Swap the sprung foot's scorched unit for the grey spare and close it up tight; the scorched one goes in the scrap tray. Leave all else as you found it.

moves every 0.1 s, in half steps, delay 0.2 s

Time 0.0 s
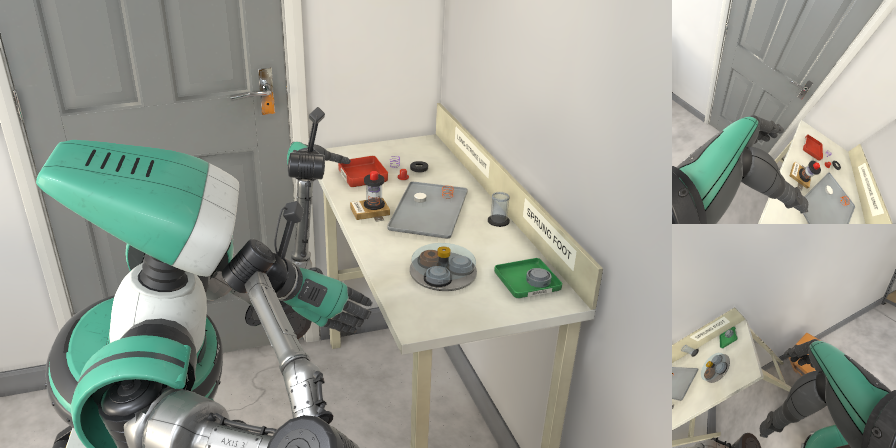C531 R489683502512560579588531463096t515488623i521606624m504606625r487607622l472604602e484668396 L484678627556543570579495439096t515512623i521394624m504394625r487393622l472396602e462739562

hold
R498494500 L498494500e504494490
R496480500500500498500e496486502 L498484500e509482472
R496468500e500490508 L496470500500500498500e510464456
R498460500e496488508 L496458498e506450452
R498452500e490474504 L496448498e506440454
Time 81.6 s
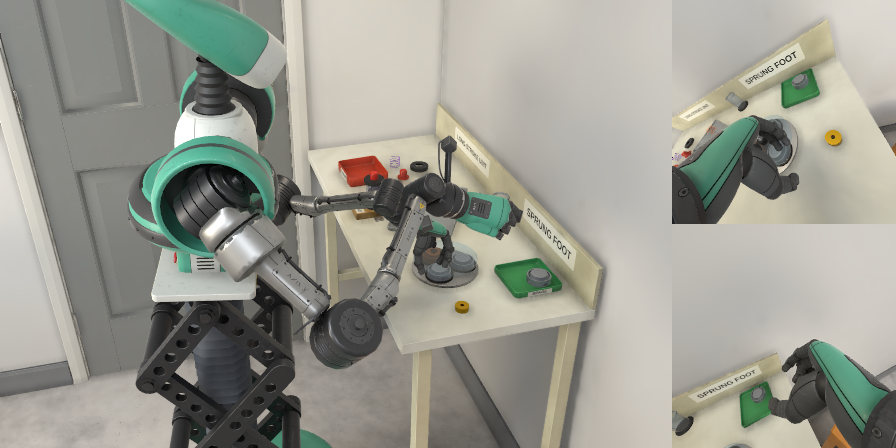C531 R572688574532566568591497459028t515517624i515577625m506543574r490540566l479539560e497685483 L539729598506600494422501437043t515482624i524424625m506425625r490460566l478461559e449709634

R461576599496482502500 L463484624480456472500e398488543
R456588588496482502500 L478492627478458464500e393480535
R455602576496482502500 L493502630477460456500e391476524
R459606566496484502500 L506510626476464449500e397476507
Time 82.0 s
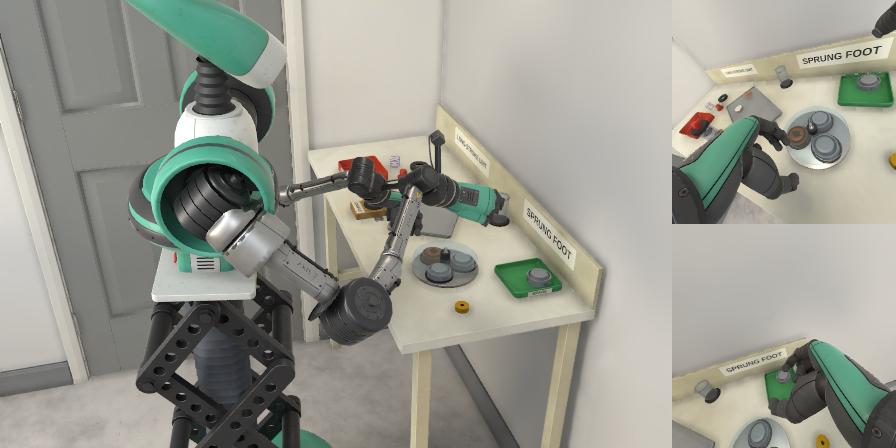C531 R567697594523569569595498470028t515517624i515577625m506543574r490540566l479539560e498687494 L531725619522596486445501417043t515482624i524424625m506425625r490460566l478461559e434708640

R466606552496484502500 L512518613480468446500e415482487
R472598539498486503500 L513522593484474448500e437490473
R483574522498488503500 L509520563488482461500e460498469
R490548512 L505518537493488474500e480502472
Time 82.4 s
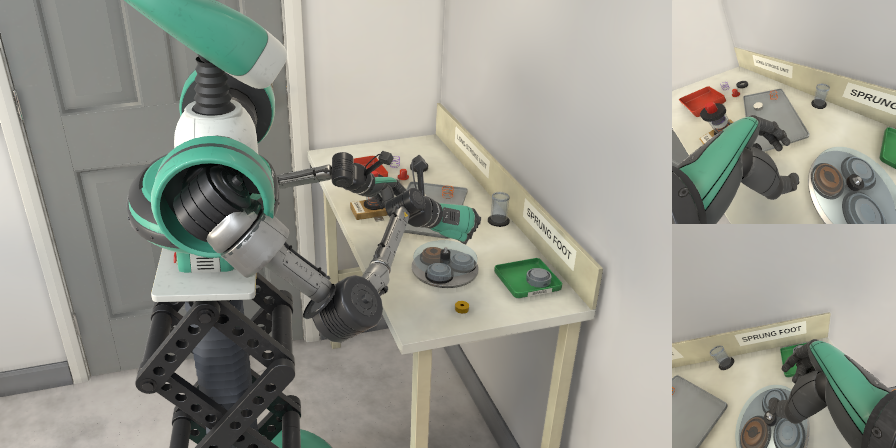C531 R559718609514571569598499481028t515517624i515577625m506543574r490540566l479539560e494692502 L533726643557580480467500406043t515482624i524424625m506425625r490460566l478461559e414704643

R497524505 L503512517497492486500
R497512501500498500500 L504504508500496493500
hold
R500500500
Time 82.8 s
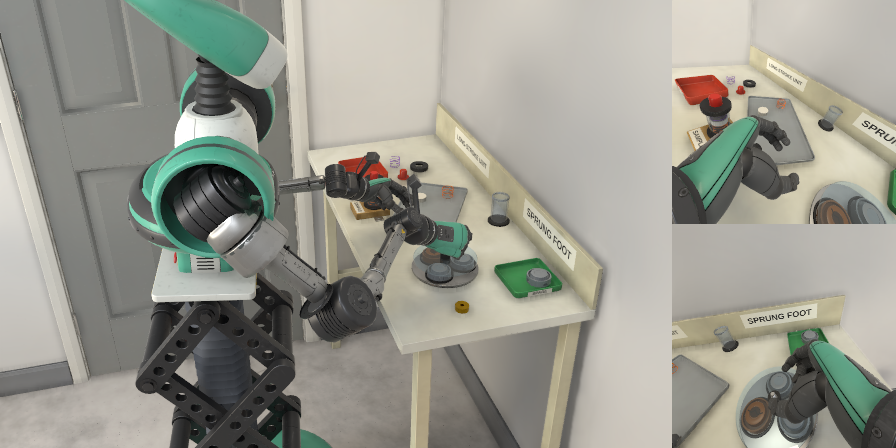C531 R556730612509572569599500487028t515517624i515577625m506543574r490540566l479539560e492694505 L535729653574565482477500403043t515482624i524424625m506425625r490460566l478461559e408704637

hold
hold
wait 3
R495514511t500506500i500495500
R491530521
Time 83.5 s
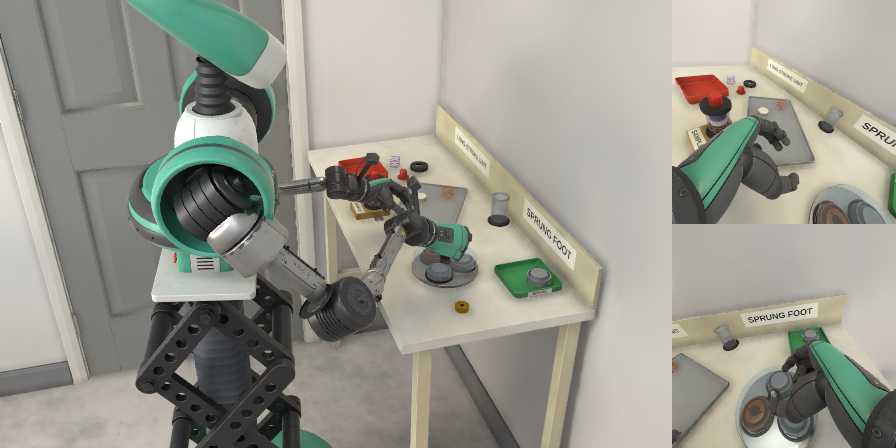C531 R556730612508572569599500488028t515517624i515577625m506543574r490540566l479539560e492694505 L535729653574564483477500403043t515482624i524424625m506425625r490460566l478461559e408704637

R491538521t500506500i500495500
R496534514i500497500
R497528508t501511498i501488498m500500498r500500498l500500498
R499520504t500502500i500497500m500501500r500501500l501500500
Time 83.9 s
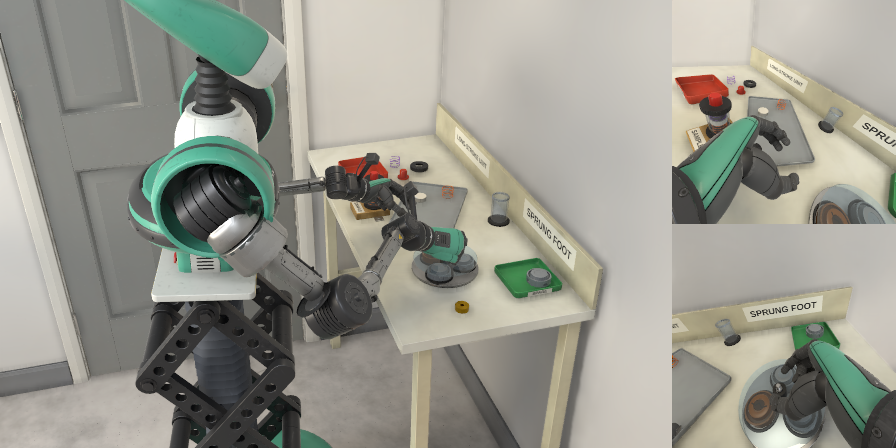C531 R554736616508572569599500488020t515523624i515572625m506543574r490540566l479539560e491695508 L535729653574564483477500403043t515482624i524424625m506425625r490460566l478461559e408704637

R502512501t501511497i501488497m500500498r500500498l500500499
Rt499495501i499505501m500500501r500500501l500500501
R500502500m500500501
Rt499493501i499507501
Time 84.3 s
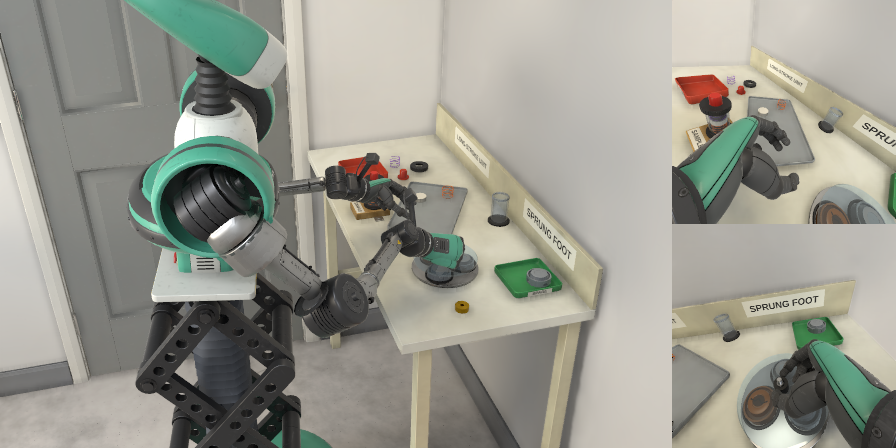C531 R554740617509572569599500488010t516529623i516564624m506544573r490540565l479539559e489696511 L535729653574564483477500403043t515482624i524424625m506425625r490460566l478461559e408704637

Rt500497500i500503500
Rt500499500
Ri500499500 Lm500499501
Lt500503501i499495501m500504499
Lt500512502i497486502m499519488
Lt500522501i495477501m499528471
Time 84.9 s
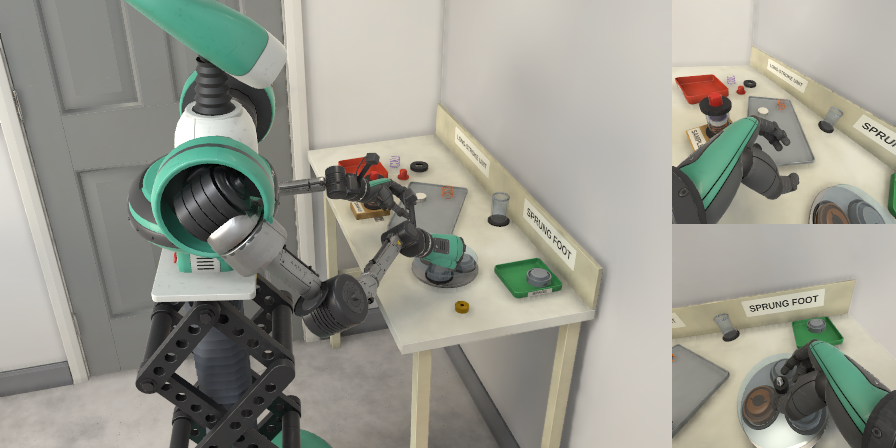C531 R554740617509572569599500488019t515523624i515571625m506544574r490540566l478539560e489696511 L535729653574564483477500403043t515482624i524424625m506425625r490460566l478461559e408704637

Lt500525498i494477497m500526456
Lt501519497i494484496
Lm501504479
Lm501501492
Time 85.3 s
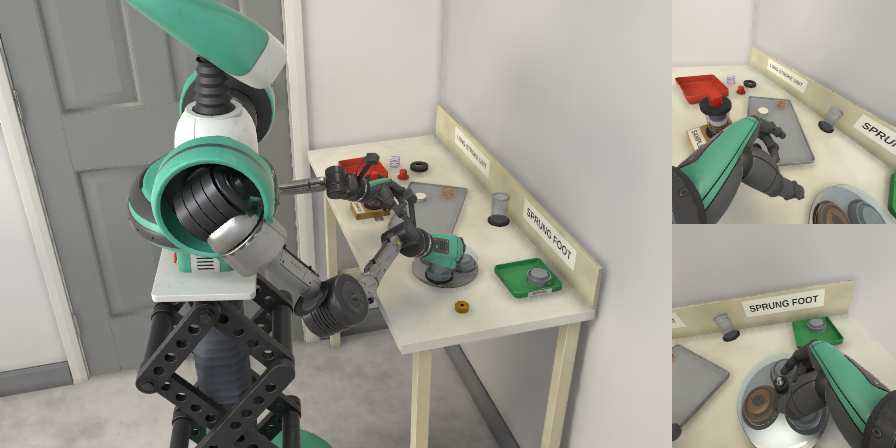C531 R554740617509572569599500488019t515523624i515570625m506544574r490540566l478539560e489696511 L535729653574564483477500403060t515502626i519402626m505453596r490460566l478461559e408704637

Lt500501500i499499500m500500496
Lm500500498
hold
hold
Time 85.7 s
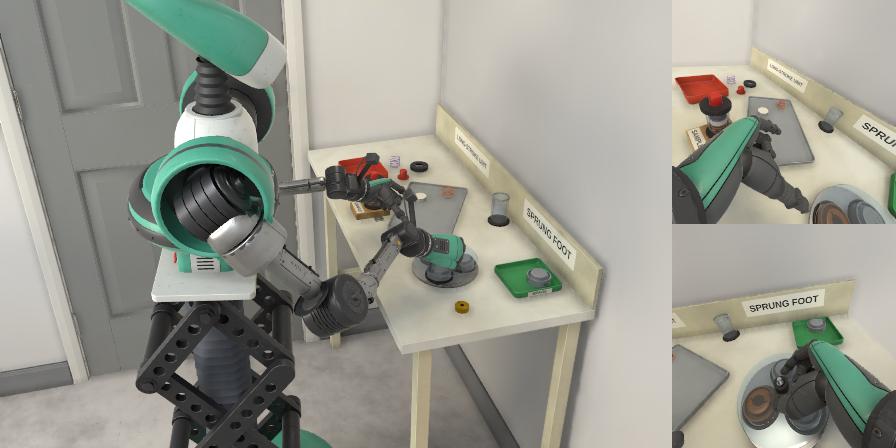C531 R554740617509572569599500488019t515523624i515570625m506544574r490540566l478539560e489696511 L535729653574564483477500403072t515512623i515394623m506457575r490460566l478461559e408704637

Rt500503500i500497500 Lt500495501i500503501
Rt500505500i500495500 L500500500500498500500t500490502i500508502
Lt500486501i500511501
Rt500504500i500495500 Lt500488501i500512501
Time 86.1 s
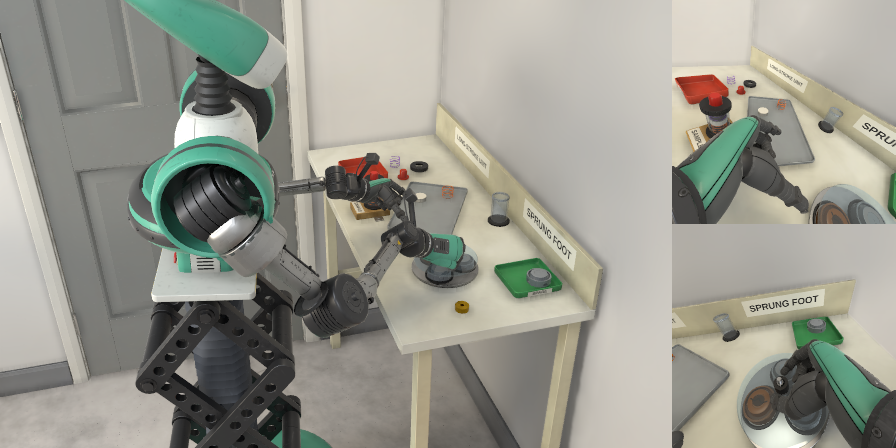C531 R554740617509572569599500488017t515524624i515569625m506544574r490540566l478539560e489696511 L535729653574564483477500403070t515511623i515396624m506457574r490460566l478461559e408704637

Rt500504500i500495500 L500500500500498500500i500510500
Rt500504500 Li500505500
Rt500502499i500497499 L498498499500498500500t500499498i500503500
Rt501508498i502491497m500500498r500500498l501500499 Lt500502500i500505500
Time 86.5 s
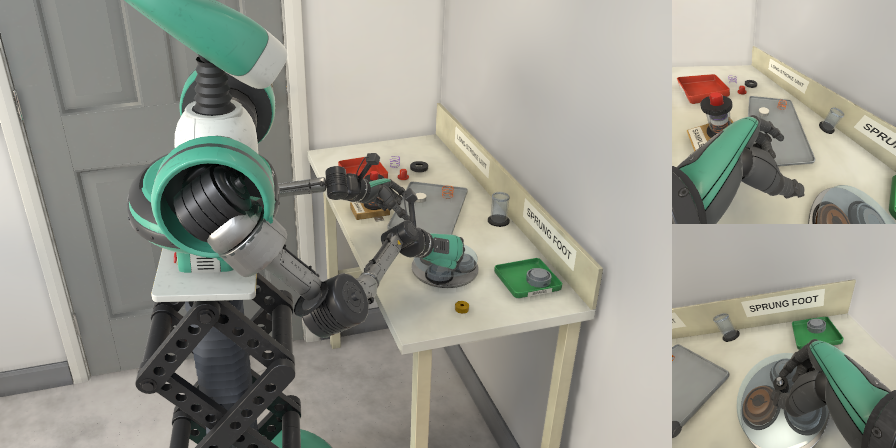C531 R554740617509572569599500487010t515529624i515564626m506544574r490540566l478539560e489696511 L536729653575564484479500402048t515496626i515410626m506457574r490460566l478461559e409704636

R500498500t501514496i502485495m500500497r500500497l501500497 L503492499500502500500t500501500i500501500
R500492500t502517495i503483494 L512480501499506502500t500498500i500503500
R500480500m500500497r500500497e509492494 L525460502501508503500t500490500i500508500m500500498r500500498l501500499
R498468499t502517495m500500497r500500497l501500498e513490492 L539444499502508504500t500499499i500498500m501500500r500500501l501500500
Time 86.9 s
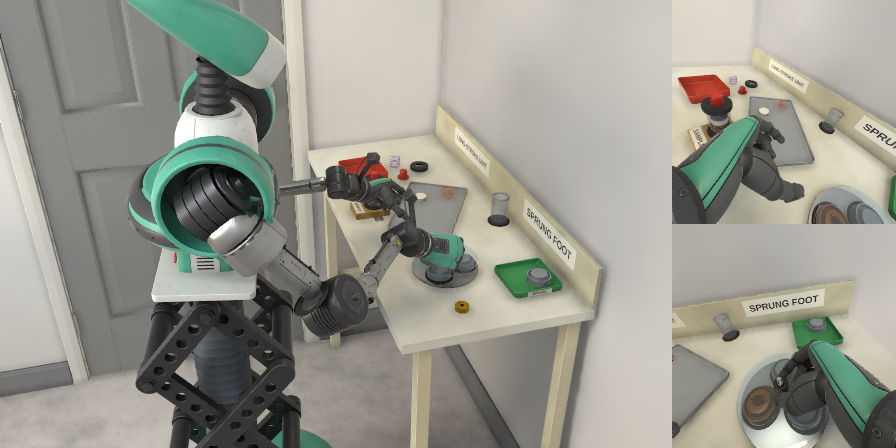C531 R554740617509572569599500487009t515530624i515563625m506544572r490540564l479539558e489696511 L536728653575565483478500402047t515497625i515414625m506457574r490460566l478461559e409704636

R497456493m500500497l501500498 L561428495501510506500t500501500m500500501r500500501
R492448487t502516495m500500497r500500497l500500498 L578424487502512508500m500500501r500500501l500500501
R481444471500502500500m500500497l500500498 L579438475502512508500t500501500e602502534
R466450449500506500500 L564466461503512507500e584500517
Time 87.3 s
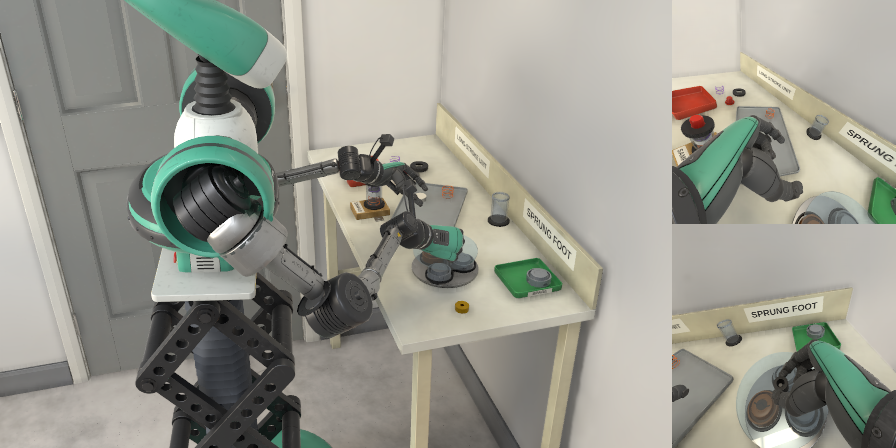C531 R553731616509572569599500487008t514530624i516562625m506544568r490540561l479539555e491695507 L547714652570568478471500404046t515495625i515412626m506457574r490460566l479461559e424705646

R450464424500508500500t503516495m500500497r500501497l500501498 L532500444503512507500e546504499
R437478406500508500500 L501532433503512507500e507508486
R430494396500508500500 L470564432504512508500e469508482
R428508395500508500500m500501498r499501499l500501499 L453582438504512508500e447504482
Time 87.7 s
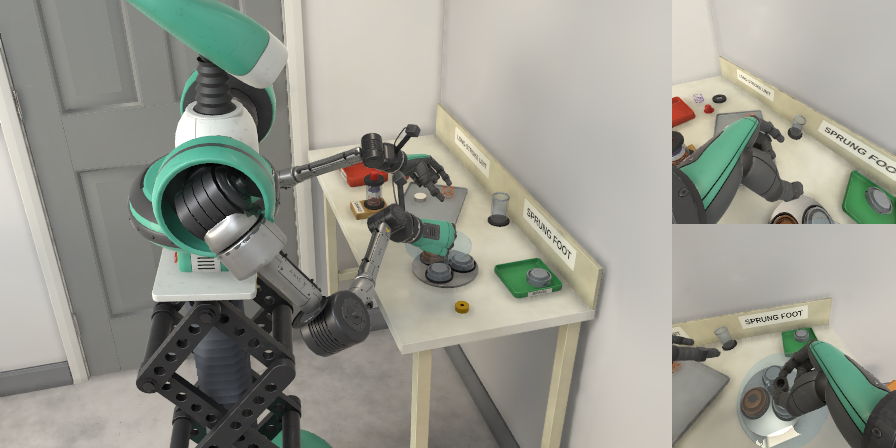C531 R546724604512572568599500483008t514530624i516562625m507544565r491540558l479540553e489696498 L556712644565572475464500407045t515494625i515412625m506457574r490460566l479461560e435705648

R434520404500506500500 L451586451503510507500e445500485
R445524420500506500500 L459576464501508506500
R463524444t504516495r500502499l500501499 L474558478501506506500
R479518467 L486538488501504503500
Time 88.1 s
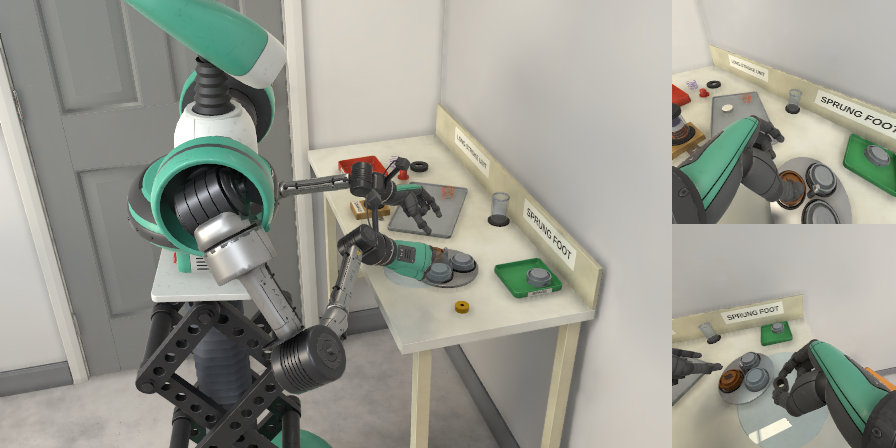C531 R533725584515572568598499478008t514530624i516562625m507545563r490541557l478541552e479698477 L547728632560575472457501410046t515494625i515412625m506457574r490460566l479461560e427706644

R489510483500502500500 L494520494
R494506494 L497510498
hold
hold
